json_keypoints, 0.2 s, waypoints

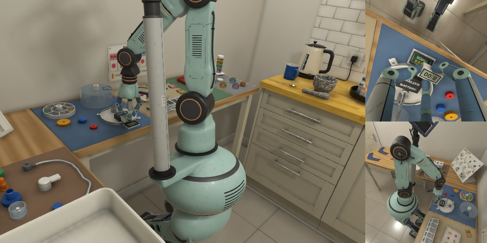R 223 114 53, 0 0 -100, 0 100 0, 23, tips 0 -18 145, 18 10 145, -18 10 145. Base. Camera -640 678 582, 62 -63 -47, -68 -73 10
{"arm": {"points": [222.7, 114.0, 173.2, 222.6, 92.5, 53.2, 222.7, 135.6, 53.2], "thumb": [0.0, -18.0, 145.3], "index": [17.7, 9.8, 145.4], "middle": [-17.9, 10.0, 145.3]}, "base": [0.0, 0.0, 0.000]}

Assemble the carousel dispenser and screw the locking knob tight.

{"arm": {"points": [223.8, 93.4, 167.2, 225.0, 78.6, 47.3, 224.3, 107.1, 47.1], "thumb": [0.0, 5.2, 132.2], "index": [-12.4, -7.1, 123.6], "middle": [12.0, -6.2, 125.3]}}
